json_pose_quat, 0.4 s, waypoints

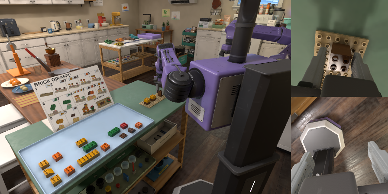R 356 -260 290, 0 0 -100, 0 -100 0, 94. L 623 64 39, 0 0 -100, -87 -50 0, 45. Base. Camera -465 564 618, 84 -29 -46, -33 -94 -2
{"right": {"position": [0.356, -0.260, 0.290], "rotation": [0.000, -1.000, 0.000, 0.001], "gripper": 0.094}, "left": {"position": [0.623, 0.064, 0.039], "rotation": [0.001, 0.865, -0.502, 0.001], "gripper": 0.045}, "base": [0.000, 0.000, 0.000]}

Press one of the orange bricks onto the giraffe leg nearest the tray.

{"right": {"position": [0.355, -0.260, 0.291], "rotation": [0.000, -1.000, 0.000, 0.000]}, "left": {"position": [0.622, 0.064, 0.041], "rotation": [0.000, 0.865, -0.502, 0.001]}}
